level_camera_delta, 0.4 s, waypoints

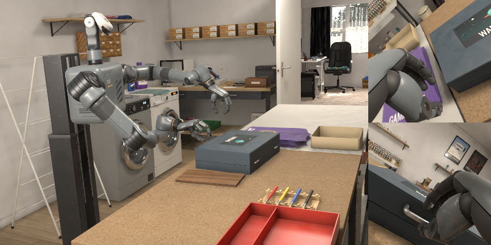R 77 457 1921, 64 73 -23, 64 -68 -37, 23, tips 17 27 123, 25 66 124, 6 67 125, -13 40 67. L 167 362 2075, 1 100 1, -92 0 39, 31, tips 17 -23 123, 26 -70 125, 6 -70 124, -13 -41 67. Base. Camera 546, -1 19 98, 100 5 0

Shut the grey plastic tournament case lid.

R477422511500500500501t500500500i500500500m500500500r500500500 L498501504500500500501t500500500i500499500m500500500r500500500 B500500500
